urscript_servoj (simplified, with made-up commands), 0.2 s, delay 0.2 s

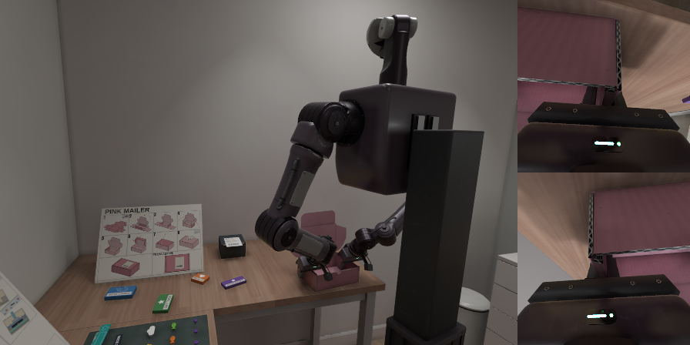R joints 19 43 -96 97 33 -54 73, 334 -157 26, 56 -5 -83, 9 100 0, 9. L joints 5 25 -76 88 34 -48 44, 355 42 23, 56 -6 -83, 9 100 -1, 22. Torso joints 931. Base. Camera -473 677 602, 88 -45 -15, -45 -89 2
right: servoj([0.3294, 0.7501, -1.6810, 1.6865, 0.5769, -0.9351, 1.2707])
right: rq_move(235)
left: servoj([0.0837, 0.4358, -1.3208, 1.5276, 0.5874, -0.8338, 0.7738])
left: rq_move(204)
set_torso([0.931])
set_base([0.000, 0.000, 0.0000])

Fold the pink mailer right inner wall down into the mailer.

right: servoj([0.3200, 0.7084, -1.6946, 1.6088, 0.6030, -0.8994, 1.2752])
right: rq_move(239)
left: servoj([0.0862, 0.4303, -1.3293, 1.5108, 0.5995, -0.8198, 0.7731])
set_torso([0.929])
